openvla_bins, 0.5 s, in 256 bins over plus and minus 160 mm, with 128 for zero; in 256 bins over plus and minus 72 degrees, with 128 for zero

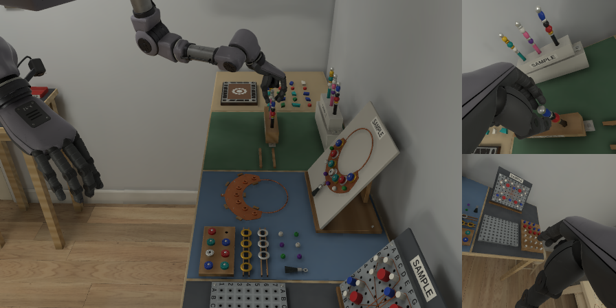R -270 35 684, 1 83 55, 87 26 -42, 96, tips 15 -12 123, 26 105 124, 5 106 125, -16 106 122, -40 102 103. L 142 -187 1402, 1 84 54, -94 19 -29, 22, tips 15 -28 124, 22 -65 125, 5 -65 125, -11 -40 66, -27 -38 59. Base. Camera 777, -1 -83 -55

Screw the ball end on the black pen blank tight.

128 128 128 128 128 128 255 128 128 128 128 128 128 128 128 128 128 128 128 128 128 128 128 128 128 128 95 106 57 128 128 128 128 128 128 128 128 128 128 128 128 128 128 128 128 128 128
